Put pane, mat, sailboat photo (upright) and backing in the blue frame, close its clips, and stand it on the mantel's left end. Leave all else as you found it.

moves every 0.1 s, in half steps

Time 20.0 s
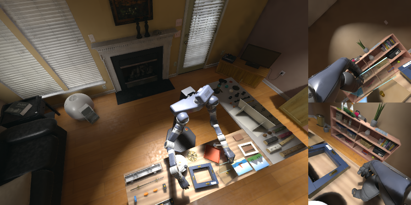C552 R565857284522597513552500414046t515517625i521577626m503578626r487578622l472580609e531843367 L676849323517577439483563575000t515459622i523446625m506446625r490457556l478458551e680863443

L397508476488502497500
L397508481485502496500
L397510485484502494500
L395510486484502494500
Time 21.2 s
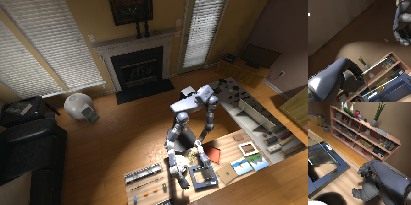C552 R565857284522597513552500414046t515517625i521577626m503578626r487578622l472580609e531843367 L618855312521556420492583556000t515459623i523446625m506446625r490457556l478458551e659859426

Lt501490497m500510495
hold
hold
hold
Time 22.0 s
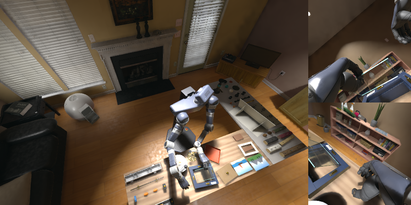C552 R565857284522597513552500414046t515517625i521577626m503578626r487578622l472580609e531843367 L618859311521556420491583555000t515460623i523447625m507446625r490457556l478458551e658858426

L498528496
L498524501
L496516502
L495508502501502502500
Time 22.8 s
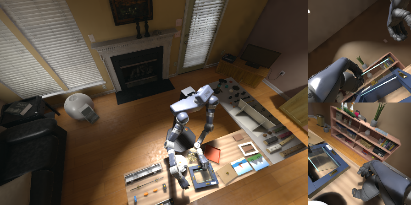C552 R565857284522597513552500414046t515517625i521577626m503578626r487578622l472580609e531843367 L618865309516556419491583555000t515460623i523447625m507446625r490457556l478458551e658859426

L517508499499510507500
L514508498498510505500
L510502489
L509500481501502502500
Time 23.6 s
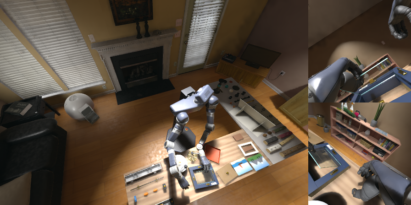C552 R565857284522597513552500414046t515517625i521577626m503578626r487578622l472580609e531843367 L621869307510556418491583556000t514460623i523447625m504447625r490457556l478458551e661859426

Lt502488496m501508495
hold
L501500502
hold
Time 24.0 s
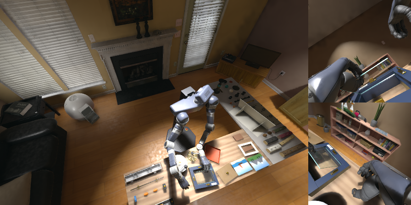C552 R565857284522597513552500414046t515517625i521577626m503578626r487578622l472580609e531843367 L621869307510556418491583556000t515460623i523447625m506446624r490457556l478458551e661859426

Lm499510495
Lt501492497i499507497m500507496
Lt500498499i500502499m500502499
L501496502503500501500t500501500i500499500m500499500
L500496500507500501500t500502500i500498500m500498500
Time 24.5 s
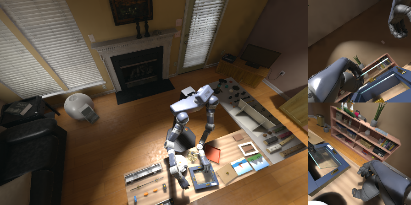C552 R565857284522597513552500414046t515517625i521577626m503578626r487578622l472580609e531843367 L621869306510558419490582557001t515461623i523445625m506445625r490457556l478458551e661859426

L500496500507500501500t500503500i500497500m500497500
L502496499507500501500t500505500i500495500m500495500
L502498499509500500500t500514501i500487500m500486500r500501502l500501501
L502498499509500500500t500515501i500486500m500486500r500502506l501502505
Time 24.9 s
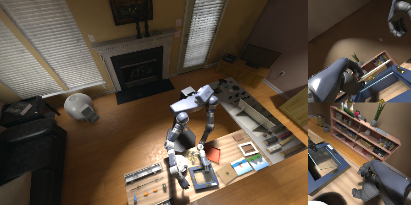C552 R565857284522597513552500414046t515517625i521577626m503578626r487578622l472580609e531843367 L621869306509563423490578562022t515471624i523435625m506435625r490458557l478459551e661858426

L500496500509500500500r500502504
L502496499509500500500r500502506l500501503
L502496499509500500500r500501505l500501504
L500498500510500502500m500499500
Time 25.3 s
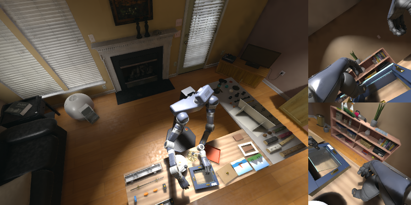C552 R565857284522597513552500414046t515517625i521577626m503578626r487578622l472580609e531843367 L621869305509568427489573567036t514479624i523428625m506428625r490460564l478461557e660858425

L500500500512500501500r500500502l501500502
L501504502516500502500t501500500l501500501
L501508502519500502500
L501512502521500503500l500500501
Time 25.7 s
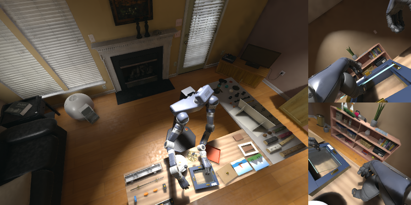C552 R565857284522597513552500414046t515517625i521577626m503578626r487578622l472580609e531843367 L621871305508577437488564576037t515479624i523428625m506428625r490460566l479461559e660856423

L501514502523500503500
L501512502523500503500
L502512504525498502500
L502512504528500503500
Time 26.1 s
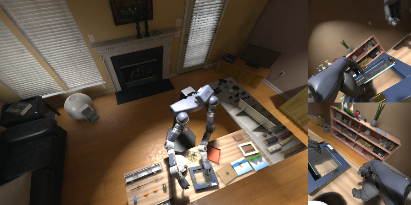C552 R565857284522597513552500414046t515517625i521577626m503578626r487578622l472580609e531843367 L621875306506588452487548587037t515479624i523428625m506428625r490460566l479461559e659854419

L502512504530500504500
L500510504532500503500
L499510507530500504500
L498506510521500503500
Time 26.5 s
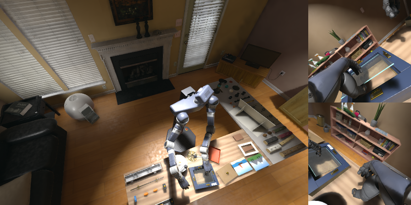C552 R565857284522597513552500414046t515517625i521577626m503578626r487578622l472580609e531843367 L621878307503596473485527595037t515479624i523428625m506428625r490460566l479461559e657848414

L499502513512500501500
L499498518
L499498518
L498498516
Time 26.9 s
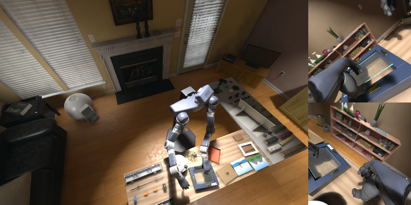C552 R565857284522597513552500414046t515517625i521577626m503578626r487578622l472580609e531843367 L620878310503597476486524596037t515479624i523428625m506428625r490460566l479461559e657849414

L499494518
L498484519
L498470516
L499466513
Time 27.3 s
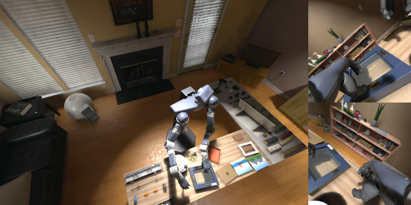C552 R565857284522597513552500414046t515517625i521577626m503578626r487578622l472580609e531843367 L620874314503597476486524596037t515479624i523428625m506428625r490460566l479461559e657850415

L500470511
L501482506
hold
hold
L502498504
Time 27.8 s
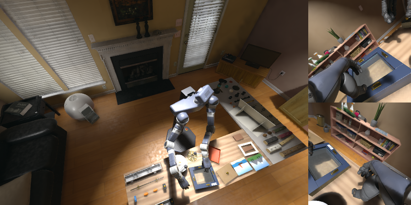C552 R565857284522597513552500414046t515517625i521577626m503578626r487578622l472580609e531843367 L620871314503597476485524596037t515479624i523428625m506428625r490460566l479461559e658850415

L516496510t500496500i500501500m500501500
L537494518t501487497i500505499m500506498r500500498l500499498
L562492531503500501500t500495499i500502500m500502500r499500500l500499500e537518523
L584490541505498502500t500488497i500506499m500506499r500500498l500500498e545524532
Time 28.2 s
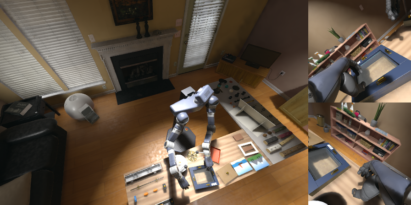C552 R565857284522597513552500414046t515517625i521577626m503578626r487578622l472580609e531843367 L627870318503597477485523596025t516471623i523432625m506431624r490460565l478461558e662853418

L595490545505498502500t499506502i501498501m500498501r500500501l500500501e544526539
L598490546504498500500
L595490545504498500500i500496501
L595490545504500500500r500500501l501500501
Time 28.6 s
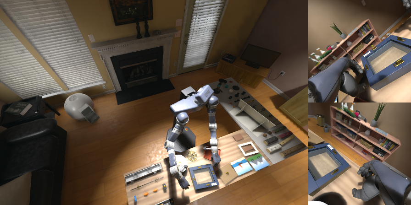C552 R565857284522597513552500414046t515517625i521577626m503578626r487578622l472580609e531843367 L648868328502598480483520597031t515476624i524430625m506430625r490460566l478461559e671858428

L595492545504500500500
L597494544504498500500
L596498547506498499500
L596502547504498500500
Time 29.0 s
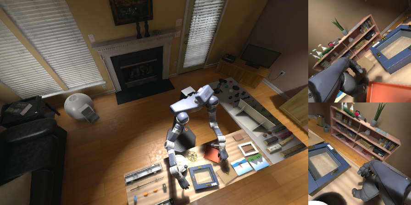C552 R565857284522597513552500414046t515517625i521577626m503578626r487578622l472580609e531843367 L669867337502599483483517597032t515477625i523429626m506429625r490460566l479461560e675862437

L595504545504498500500
L597508544505498502500
L597508544504500500500
L596510547504500500500
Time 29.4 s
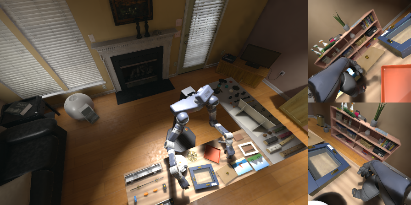C552 R565857284522597513552500414046t515517625i521577626m503578626r487578622l472580609e531843367 L690868347502599486482514597032t515477625i523429626m506429625r490460566l479461560e679864444

L596510547504498500500
L597510544504498500500
L597510544504498500500e529492515
L595508545504498500500
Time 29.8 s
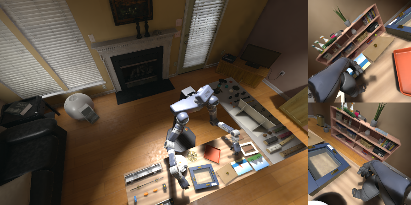C552 R565857284522597513552500414046t515517625i521577626m503578626r487578622l472580609e531843367 L711871357502599490481510598032t515477625i523429626m506429625r490460566l479461560e683863448

L595510545504498500500
L596510547504498500500
L598510546504498500500
L597512544504498500500
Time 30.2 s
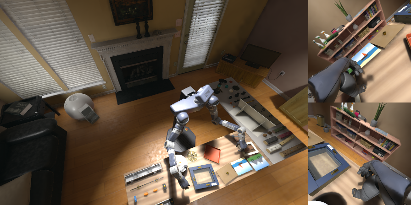C552 R565857284522597513552500414046t515517625i521577626m503578626r487578622l472580609e531843367 L732873366501600493480507598032t515477625i523429626m506429625r490460566l479461560e689861450

L595510545504498500500
L595510545504498500500
L595510545504498500500
L595512545
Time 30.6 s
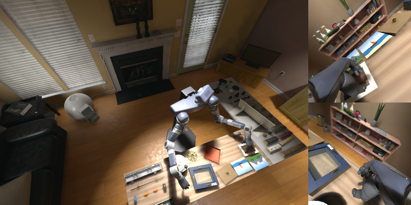C552 R565857284522597513552500414046t515517625i521577626m503578626r487578622l472580609e531843367 L753876376500600497478503598032t515477625i523429626m506429625r490460566l479461560e698856451

L596512547504498500500
L592510544
L573506535
L551506525502498499500
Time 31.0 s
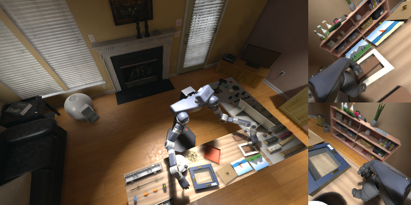C552 R565857284522597513552500414046t515517625i521577626m503578626r487578622l472580609e531843367 L772879385500600499478501597032t515477625i523429626m506429625r490460566l479461560e707848451

L525502513
L507498506
hold
hold
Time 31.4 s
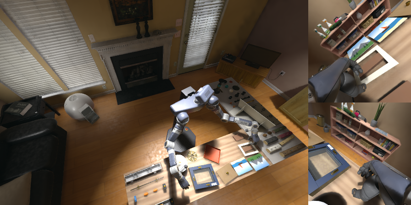C552 R565857284522597513552500414046t515517625i521577626m503578626r487578622l472580609e531843367 L776879387500600500477500597032t515477625i523429626m506429625r490460566l479461560e709846451

hold
hold
L500518500
L499534498
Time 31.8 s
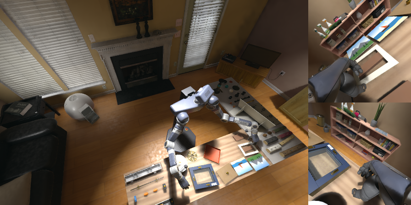C552 R565857284522597513552500414046t515517625i521577626m503578626r487578622l472580609e531843367 L776882386500600500477500597032t515477625i523429626m506429625r490460566l479461560e709846451

L497542499
L498540501
L498532501
L498522501
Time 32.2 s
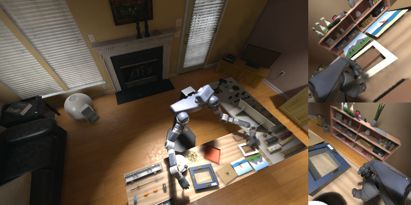C552 R565857284522597513552500414046t515517625i521577626m503578626r487578622l472580609e531843367 L775890386500600500477500597032t515477625i523429626m506429625r490460566l479461560e707848451

L498510501
hold
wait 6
Lt500494500i500506500m500504501
hold
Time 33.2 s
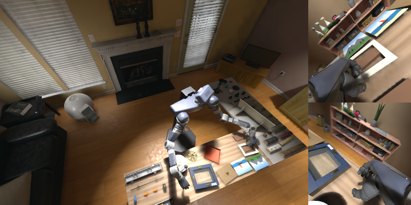C552 R565857284522597513552500414046t515517625i521577626m503578626r487578622l472580609e531843367 L775891386500600500477500597030t515475625i524431626m506430625r490460566l479461560e707848451

Lt500494500i500506500m500505500
Lt500495500i500506500m500506500
Lt500495500i500506500m500506500
Lt500500499i500501500m500506500
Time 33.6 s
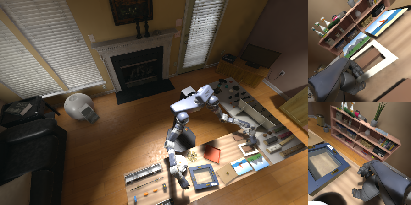C552 R565857284522597513552500414046t515517625i521577626m503578626r487578622l472580609e531843367 L775891386500600500477500597019t515471625i524437626m506437626r490460566l479461560e707848451

Lt501493498i500503499m500502499r500500499l500500499
Lt501486496i499505498m500503497r500500497l500500497
Lt502482495i499508498m500505497
Li499508497m500506497r500500497l501500497
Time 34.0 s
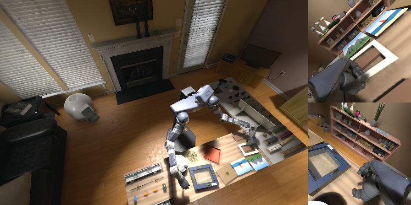C552 R565857284522597513552500414046t515517625i521577626m503578626r487578622l472580609e531843367 L775891386500600500477500597017t515469624i524437626m506437625r490460564l479461557e707848451

L498494501t501485495r500500497
L498486501r500500497l501499498
L498470501r500500497l500500498
L501452502
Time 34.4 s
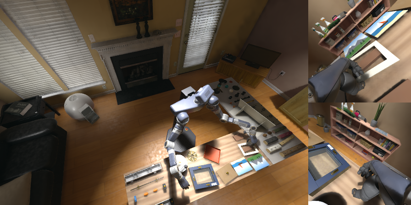C552 R565857284522597513552500414046t515517625i521577626m503578626r487578622l472580609e531843367 L775888386500600500477500597017t515469624i524438625m506437625r490460560l479460555e707848451

L499446503t502485496r500499497l500500498
L499454503
L499470503
Lr499499499l500499499
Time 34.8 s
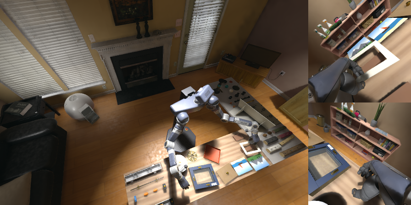C552 R565857284522597513552500414046t515517625i521577626m503578626r487578622l472580609e531843367 L775878386500600500477500597017t515469624i524438625m506437625r490459558l479460553e709846450

hold
hold
Lt503485496r500499499l500499499
L497498499
